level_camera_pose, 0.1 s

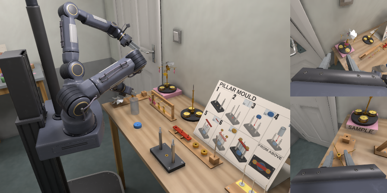R -125 650 1351, 46 64 61, 80 0 -60, 34. L -77 391 1523, 74 66 -10, -14 0 -99, 50. Camera 699, -3 45 89, 100 6 0
R469663588546564561580500440034 L481598631574566490486500401050

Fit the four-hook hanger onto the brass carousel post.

R469662588546564561580500440010
